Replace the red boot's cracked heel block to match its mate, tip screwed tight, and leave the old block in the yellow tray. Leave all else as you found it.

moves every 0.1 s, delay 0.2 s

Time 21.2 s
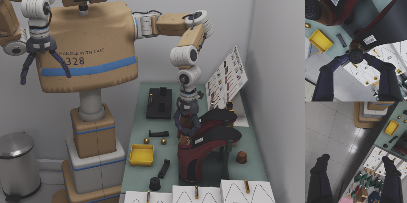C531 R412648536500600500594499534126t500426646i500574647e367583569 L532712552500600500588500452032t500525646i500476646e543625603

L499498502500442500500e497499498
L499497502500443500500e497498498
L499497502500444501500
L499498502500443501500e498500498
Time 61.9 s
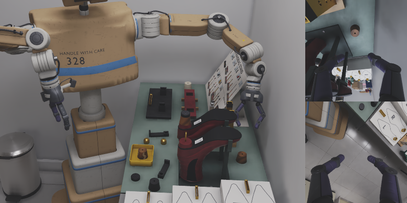C531 R421690532515599498557490418057t500463646i500536647e358611543 L600734590489590458597501476057t500537646i500464647e569647654

L497533496
L497531496
L497530496
L497526496
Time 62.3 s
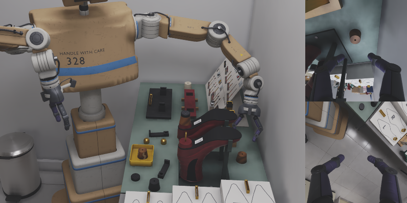C531 R421690532515599498557490418057t500463646i500536647e358611543 L599749588489590458597501476057t500537646i500464647e568655647

L498519497
L498510499
hold
hold
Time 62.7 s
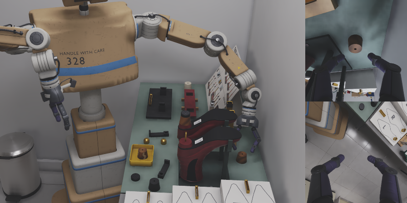C531 R421690532515599498557490418057t500463646i500536647e358611543 L599760586489590458597501476057t500537646i500464647e566663642

L499498501
L499498501
hold
hold
L498497501
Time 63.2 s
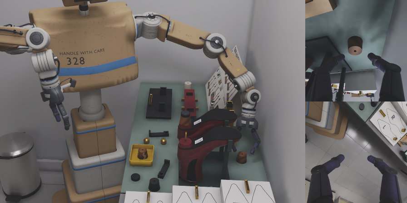C531 R421690532515599498557490418057t500463646i500536647e358611543 L599761586489590458597500477057t500537646i500464647e566663642

hold
L498497501
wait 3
L498506502t500498500i500504499
L497514502t500492499i500512498
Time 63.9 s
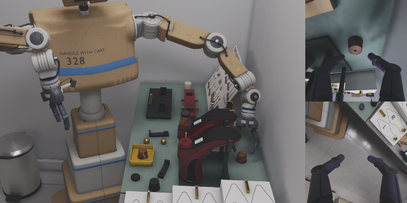C531 R421690532515599498557490418057t500463646i500536647e358611543 L599760586489590458597500477057t500537646i500464647e566662643

L497515502t500497500i500505499
L497512502t500500501i500498501
L498506502t500503501i500495501
L498501501
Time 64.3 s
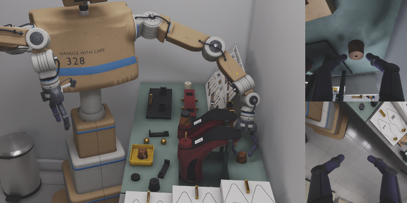C531 R421690532515599498557490418057t500463646i500536647e358611543 L598766587489590458597501477045t500532646i500471646e563668640

hold
hold
Lt500495500i500505500
L499497501
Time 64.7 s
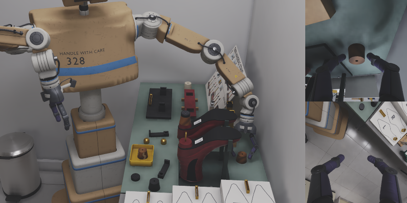C531 R421690532515599498557490418057t500463646i500536647e358611543 L598768587489590458597500477052t500535646i500467647e563669640

Lt500494500i500505500
Lt500494500i500505500
L498498501500499500500t500494500i500505500
Lt500499500i500501500
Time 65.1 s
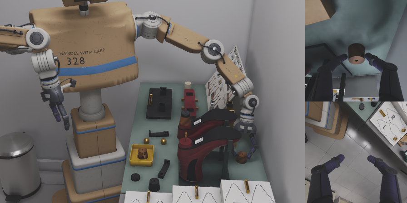C531 R421690532515599498557490418057t500463646i500536647e358611543 L598768587489590458597500477040t500528646i500472647e563669640

Lt500494498i500509498
L499496501t500488496i500519494
L499484502t500483494i500525491
L499471503500501500500
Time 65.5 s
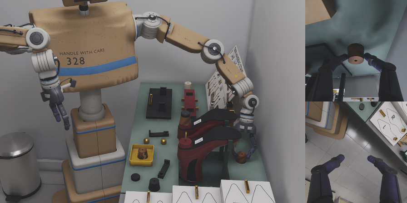C531 R421690532515599498557490418057t500463646i500536647e358611543 L598768587490590458597501478037t500526646i500473647e563668640

L500463504t500483494i500525491
L500460505
L500459505
L500459505
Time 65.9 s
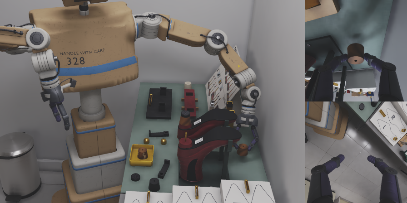C531 R421690532515599498557490418057t500463646i500536647e358611543 L599754588490590458597500477035t500525646i500474646e567657648

L500460505e502477511
L501460505
L501459505
L501460505
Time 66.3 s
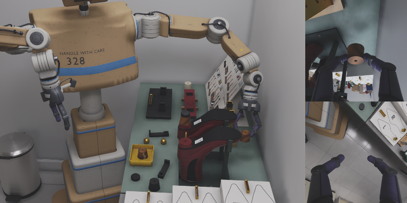C531 R421690532515599498557490418057t500463646i500536647e358611543 L600737590490590457597500477035t500525646i500474646e569647655

L500459504
L500459503
L500459503
L499460502
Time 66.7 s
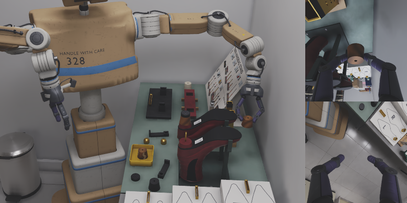C531 R421690532515599498557490418057t500463646i500536647e358611543 L600720592489590457597500477035t500525646i500474646e569642660

L497460500500501500500
L493461497501503499500
L479470488502511498500
L464480477503518498500
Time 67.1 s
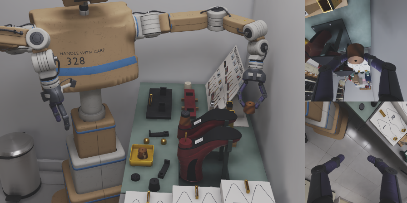C531 R421690532515599498557490418057t500463646i500536647e358611543 L600703592489590458597500475035t500525646i500474646e568637660

L454489470504523498500
L448495467504526499500
L447497466503527499500e493485461
L447497466502527500500
